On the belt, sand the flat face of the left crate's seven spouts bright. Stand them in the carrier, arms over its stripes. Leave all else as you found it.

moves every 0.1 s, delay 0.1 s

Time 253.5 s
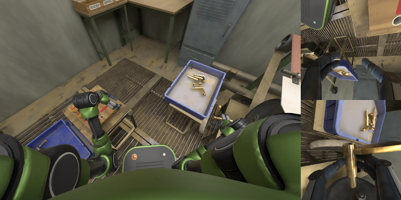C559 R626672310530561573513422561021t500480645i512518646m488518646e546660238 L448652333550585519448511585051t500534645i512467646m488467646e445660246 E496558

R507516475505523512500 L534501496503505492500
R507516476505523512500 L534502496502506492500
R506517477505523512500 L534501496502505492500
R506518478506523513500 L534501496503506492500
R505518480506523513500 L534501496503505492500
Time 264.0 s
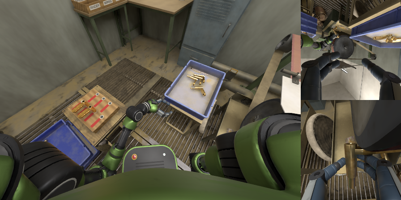C559 R662702279540576551579499439020t500482644i512520646m488518646e568660244 L533652322594535501498503600051t500534645i512467646m488467646e443660232 E496558

hold
hold
hold
hold
hold
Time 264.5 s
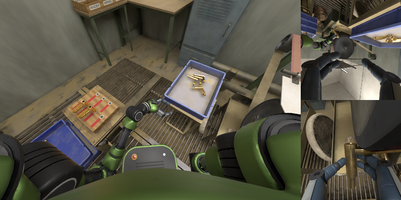C559 R662702279540576551579499439020t500482644i512520646m488518646e568660244 L533652322594535501498503600051t500534645i512467646m488467646e443660232 E496558

hold
hold
hold
hold
hold
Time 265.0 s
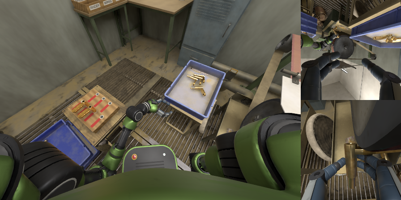C559 R662702279540576551579499439020t500482644i512520646m488518646e568660244 L533652322594535501498503600051t500534645i512467646m488467646e443660232 E496558

hold
hold
hold
hold
Ri500473487
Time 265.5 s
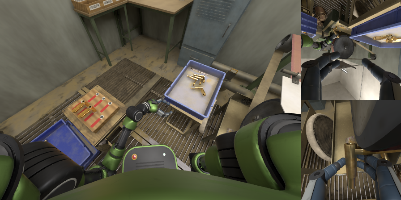C559 R662702279540576551579499439020t500482644i512520646m488518646e568660244 L533652322594535501498503600051t500534645i512467646m488467646e443660232 E496558

hold
hold
hold
hold
hold
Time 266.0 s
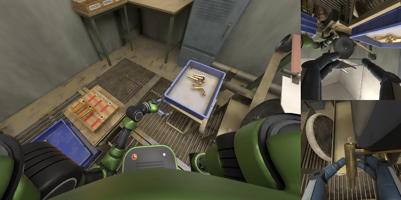C559 R662702279540576551579499439020t500482644i512520646m488518646e568660244 L533652322594535501498503600051t500534645i512467646m488467646e443660232 E496558

hold
hold
hold
hold
hold
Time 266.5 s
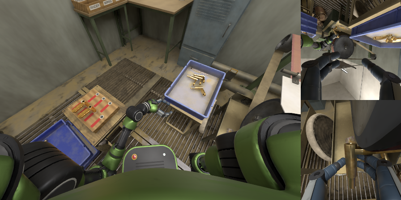C559 R662702279540576551579499439020t500482644i512520646m488518646e568660244 L533652322594535501498503600051t500534645i512467646m488467646e443660232 E496558

hold
hold
hold
hold
hold
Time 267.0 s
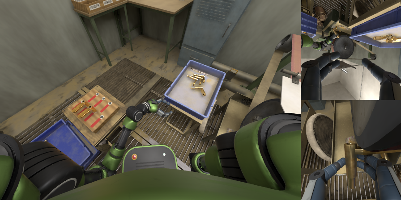C559 R662702279540576551579499439020t500482644i512520646m488518646e568660244 L533652322594535501498503600051t500534645i512467646m488467646e443660232 E496558

hold
hold
hold
R499494499
R499493498
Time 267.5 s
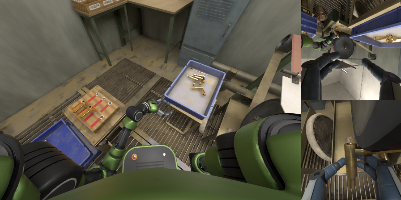C559 R662702279540576551579499439020t500482644i512520646m488518646e568660244 L533652322594535501498503600051t500534645i512467646m488467646e443660232 E496558

R498491497
R498491496
R498490496
R498490497
R497490497
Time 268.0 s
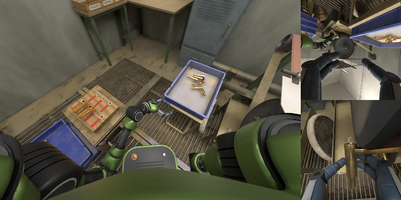C559 R661700278540576551579499439020t500482644i512520646m488518646e567660244 L533652322594535501498503600051t500534645i512467646m488467646e443660232 E496558

R498491497
R498492497
R499492498
hold
Rt500526488m500475488
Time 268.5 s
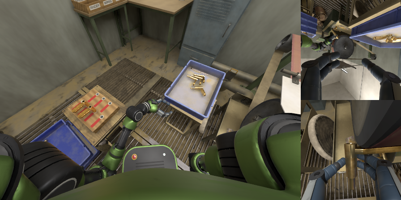C559 R661699277540576551579499439020t500482644i512520646m488518646e566660244 L533652322594535501498503600051t500534645i512467646m488467646e443660232 E496558

hold
hold
hold
hold
hold
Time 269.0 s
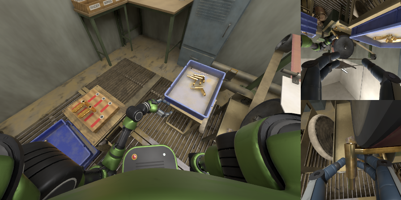C559 R661699277540576551579500439020t500482644i512520646m488518646e566660244 L533652322594535501498503600051t500534645i512467646m488467646e443660232 E496558

hold
hold
hold
R500496499
hold
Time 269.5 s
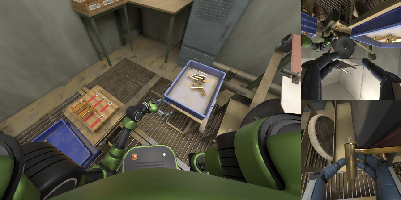C559 R661699277540576551579500439020t500482644i512520646m488518646e566660244 L533652322594535501498503600051t500534645i512467646m488467646e443660232 E496558

hold
hold
hold
hold
hold
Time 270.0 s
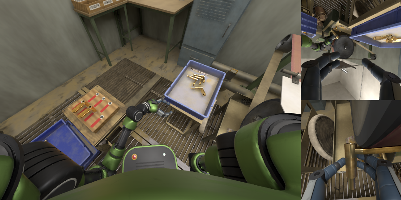C559 R661699277540576551579499439020t500482644i512520646m488518646e566660244 L533652322594535501498503600051t500534645i512467646m488467646e443660232 E496558

hold
hold
hold
hold
Ri500472486
